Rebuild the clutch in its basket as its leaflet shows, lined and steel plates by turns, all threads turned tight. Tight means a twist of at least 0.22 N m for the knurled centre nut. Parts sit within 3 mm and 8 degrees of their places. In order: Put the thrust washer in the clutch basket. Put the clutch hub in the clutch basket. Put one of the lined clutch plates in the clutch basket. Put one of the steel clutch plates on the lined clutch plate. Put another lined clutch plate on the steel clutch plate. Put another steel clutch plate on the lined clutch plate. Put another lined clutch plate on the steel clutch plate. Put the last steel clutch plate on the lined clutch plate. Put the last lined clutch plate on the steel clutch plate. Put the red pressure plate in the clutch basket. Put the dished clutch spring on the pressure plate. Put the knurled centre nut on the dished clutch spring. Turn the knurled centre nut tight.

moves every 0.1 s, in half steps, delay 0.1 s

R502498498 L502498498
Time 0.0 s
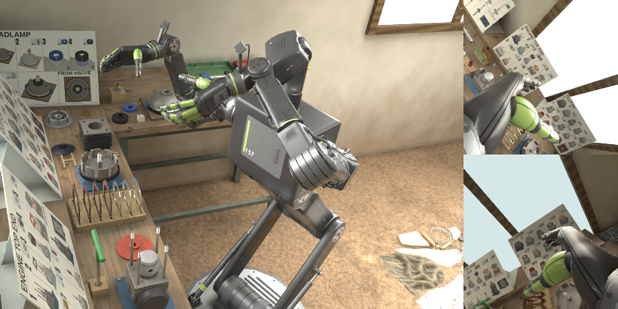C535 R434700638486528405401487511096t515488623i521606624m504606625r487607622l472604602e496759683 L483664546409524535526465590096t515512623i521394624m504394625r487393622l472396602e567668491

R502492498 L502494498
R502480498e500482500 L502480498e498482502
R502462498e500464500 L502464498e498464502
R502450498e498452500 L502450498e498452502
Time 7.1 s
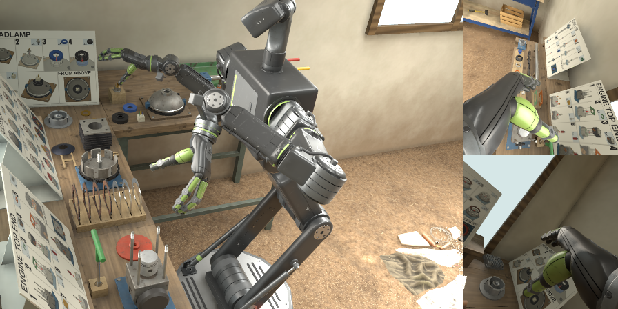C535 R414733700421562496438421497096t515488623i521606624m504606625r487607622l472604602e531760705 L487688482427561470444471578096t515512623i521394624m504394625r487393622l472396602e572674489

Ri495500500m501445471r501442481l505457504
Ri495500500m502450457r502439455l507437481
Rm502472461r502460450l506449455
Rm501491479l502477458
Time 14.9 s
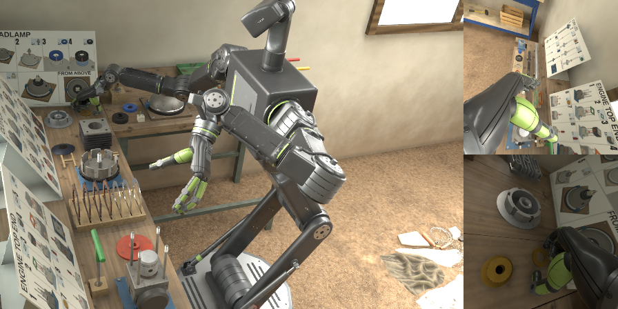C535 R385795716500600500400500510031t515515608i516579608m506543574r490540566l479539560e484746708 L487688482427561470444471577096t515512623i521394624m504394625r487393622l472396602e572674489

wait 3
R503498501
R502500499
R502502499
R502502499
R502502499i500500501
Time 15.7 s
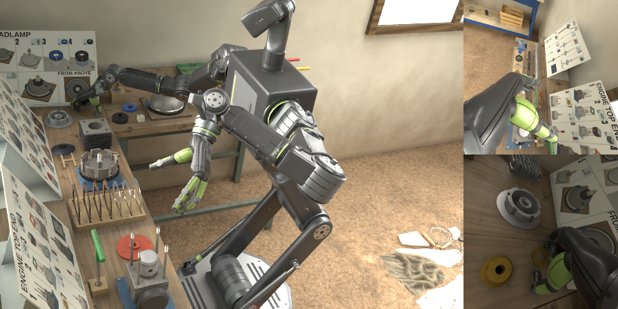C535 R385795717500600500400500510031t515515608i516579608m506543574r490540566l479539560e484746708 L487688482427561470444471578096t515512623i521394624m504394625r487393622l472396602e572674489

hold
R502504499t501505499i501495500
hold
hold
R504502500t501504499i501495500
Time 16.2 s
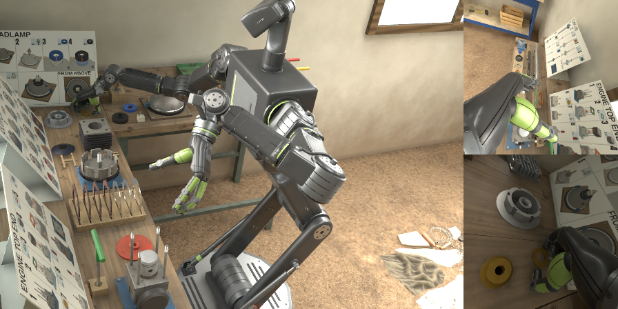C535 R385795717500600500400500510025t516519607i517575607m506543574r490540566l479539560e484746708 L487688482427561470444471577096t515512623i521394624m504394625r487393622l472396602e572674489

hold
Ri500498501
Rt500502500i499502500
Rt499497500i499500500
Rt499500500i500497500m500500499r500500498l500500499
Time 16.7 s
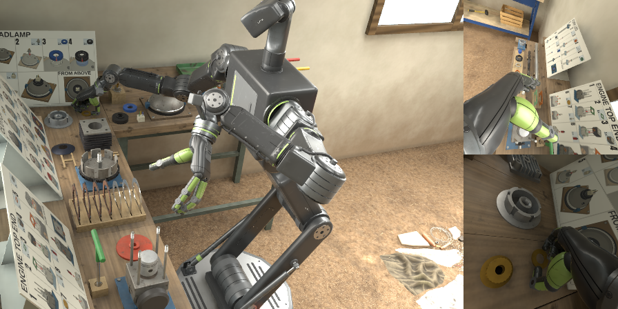C535 R385796716500600500400500510021t517522606i517572607m506543574r490540566l479539560e484746708 L487688482427561470444471577096t515512623i521394624m504394625r487393622l472396602e572674489

Rt500501500i501496500m500500497r500500497l500500497
hold
Rt501504499i501496500m500500497r500500497l501500497
Rm500500497r500500497l501501498
Rt500503499m500500497l501501498
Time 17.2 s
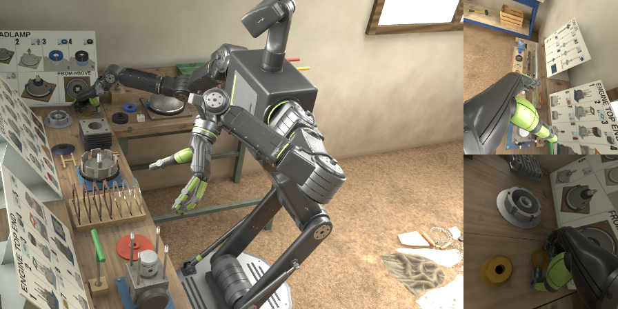C535 R385796717500600500400500510021t517521606i517571607m506544571r490540563l479539557e484746708 L487688482427561470444471578096t515512623i521394624m504394625r487393622l472396602e572674489

R502502499m500500497r500500497l500500498
Rm500500497l500500498
hold
Rm500500497r500501498l500501498
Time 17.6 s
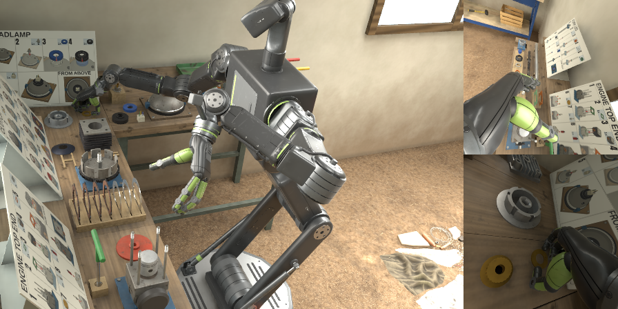C535 R385796717500600500400500510021t517521607i517571607m506544567r490540560l479540554e484746708 L487688482427561470444471578096t515512623i521394624m504394625r487393622l472396602e572674489

hold
hold
R502484499m500501499r500501499
R501464497
R502450495500498500500
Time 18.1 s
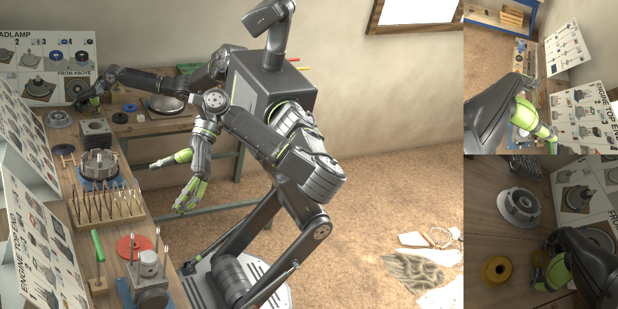C535 R385795716500600500400500510021t517522607i517571608m506544564r490541558l478541552e484746708 L487688482427561470444471578096t515512623i521394624m504394625r487393622l472396602e572674489

R507448484500496500500
R516444459500492500500
R521440435500486500500
R527436422500482500500
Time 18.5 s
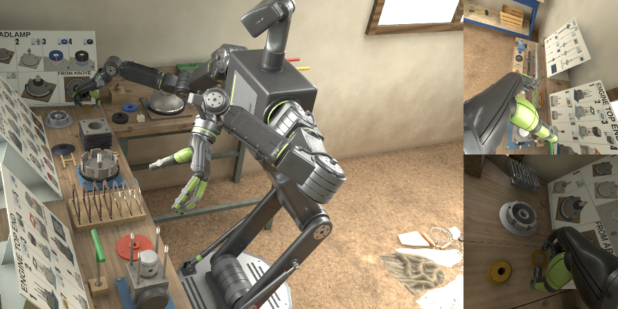C535 R386784712500600500400500507021t517522607i517571608m506545564r490541558l478541552e486745710 L487688482427561470444471578096t515512623i521394624m504394625r487393622l472396602e572674489

R529436417499480498500
R530436414497480499500
R529436413497480499500
R530444410499480498500
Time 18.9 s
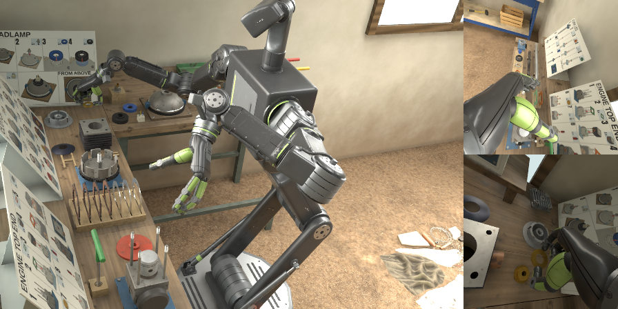C535 R392771695500600500400500493021t517522607i517571608m506545564r490541558l478541552e487746711 L487688482427561470444471577096t515512623i521394624m504394625r487393622l472396602e572674489

R533454407499480498500
R534466402497478499500
R535478400498478501500
R537488399500478500500t499503499i500495498r499501500
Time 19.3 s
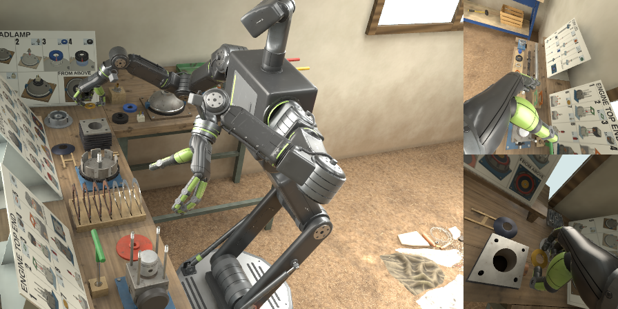C535 R399761675500600500402500478021t517522607i517571608m506545564r490541558l478541552e485746709 L487688482427561470444471577096t515512623i521394624m504394625r487393622l472396602e572674489

R537496399499476498500
R535498400497476499500
R537498399497476499500t499502499m500500501
R537498401500478500500t499501499i501496498m500500502r500500501l500500501
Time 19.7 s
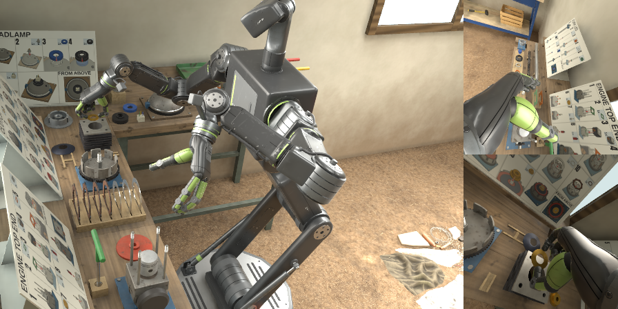C535 R407760653500600500408500461021t517522607i517571608m506545564r490542558l478541552e482749702 L487688482427561470444471577096t515512623i521394624m504394625r487393622l472396602e572674489

R537498401500478500500m500499503
R537498401497478499500r500500502l501499502
R534498404497478499500
R532500414500480500500
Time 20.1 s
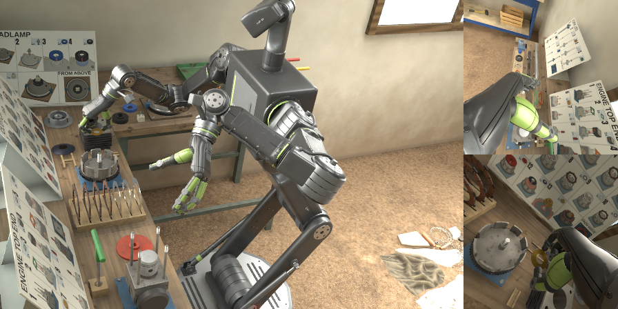C535 R415760632500600500415500447021t516521607i517571607m506544567r490542559l478541553e479752693 L487688482427561470444471577096t515512623i521394624m504394625r487393622l472396602e572674489

R526504431500484500500
R518518458498490501500
R508528484498496501500
R504520498
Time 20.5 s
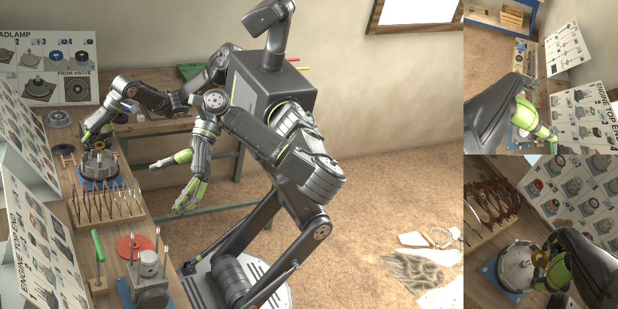C535 R420761616500600500422500437021t516521607i517571607m506544567r490542560l479540554e477753684 L487688482427561470444471577096t515512623i521394624m504394625r487393622l472396602e572674489

R501506502
hold
hold
hold
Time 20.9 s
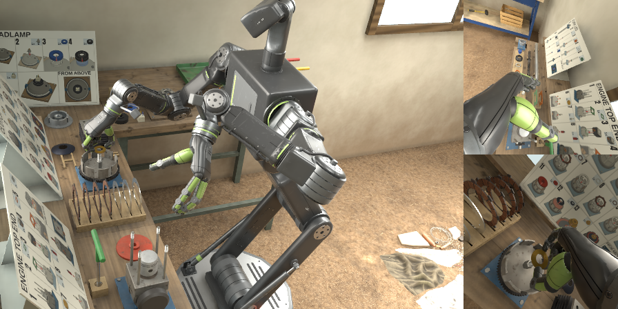C535 R421764616500600500423500437021t516521607i517571607m506544567r490542560l479540554e478754685 L487688482427561470444471577096t515512623i521394624m504394625r487393622l472396602e572674489

hold
R500498504
hold
hold
R502498504
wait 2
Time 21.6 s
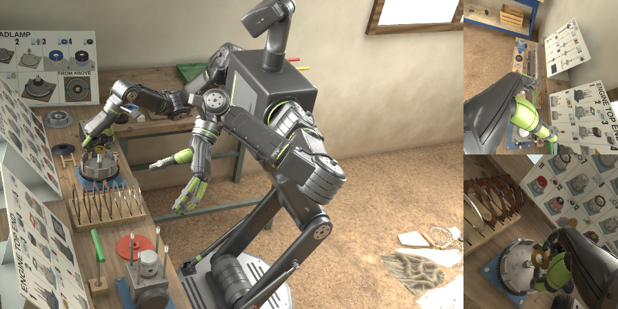C535 R421764616500600500423500437021t516521607i517571607m506544567r490542560l479540554e478754685 L487688482427561470444471577096t515512623i521394624m504394625r487393622l472396602e572674489

R500504504
R499512507
R499520507
R500524504500498500500
R501524502
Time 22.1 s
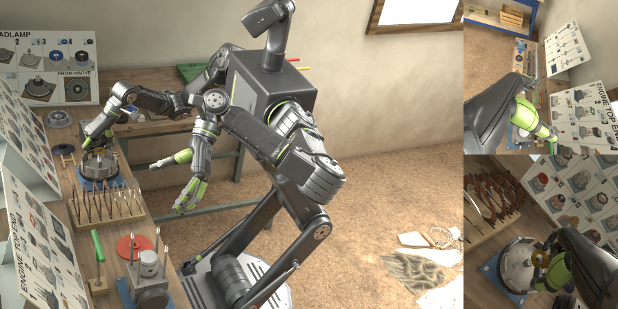C535 R420767617500600500423500437021t516521607i517571607m506544567r490542560l479540554e479755686 L487688482427561470444471577096t515512623i521394624m504394625r487393622l472396602e572674489

R503526501500500500500
R503526501
R503522503
R501514502
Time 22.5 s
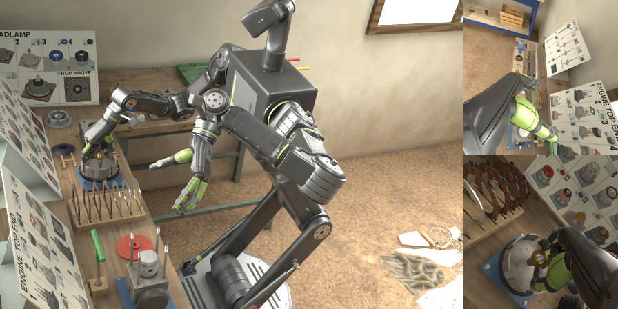C535 R420773617500600500423500436021t516521607i517571607m506544567r490542560l479540554e482756687 L487688482427561470444471577096t515512623i521394624m504394625r487393622l472396602e572674489

R501504502
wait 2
Rt500501500i500498500
Rt499500500i500499500
Rt500498500i500502500
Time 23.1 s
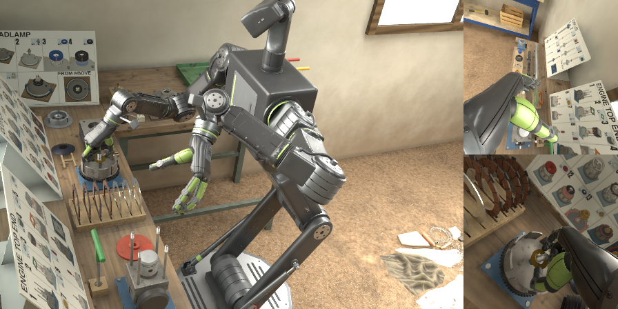C535 R420775617500600500423500436021t516521607i517571607m506544567r490542560l479540554e483756687 L487688482427561470444471577096t515512623i521394624m504394625r487393622l472396602e572674489

Rt499495500i500505500
Rt499494501i499508500m500500502r500499502l500500501
Rt500496500i499506500m500500504r500498503l500500502
Rm500500505r500498503l500500503
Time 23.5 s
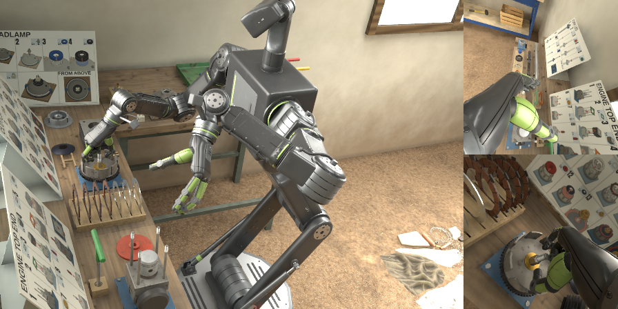C535 R420775617500600500423500436027t515517607i517575608m506544567r490542560l479540555e483756687 L487688482427561470444471577096t515512623i521394624m504394625r487393622l472396602e572674489

Rm500500503r500499503
Rm500500503
Rm500500504r500500502l500500502
Rm500501504r500500502
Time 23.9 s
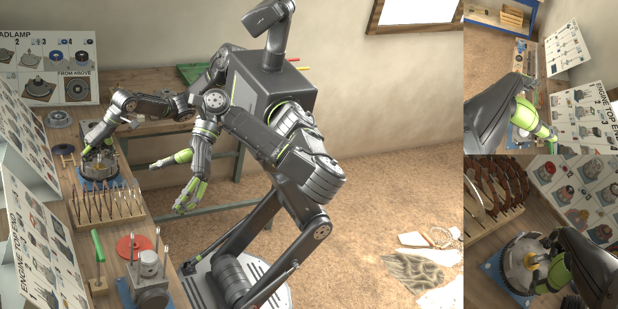C535 R420775617500600500423500436030t516516607i516578607m506543572r490540564l478540558e483756687 L487688482427561470444471577096t515512623i521394624m504394625r487393622l472396602e572674489

Rm500501504
Rl501499501
R501486502
R501462502m500499500e487496488
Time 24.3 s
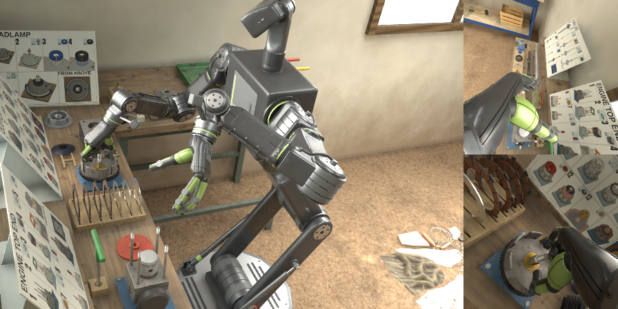C535 R420775617500600500423500436030t516516607i516578607m506544576r490540566l478539559e483756687 L487688482427561470444471577096t515512623i521394624m504394625r487393622l472396602e572674489

R500444500m500499499
R500438500m500500498
R499442503m500500498
R501452502
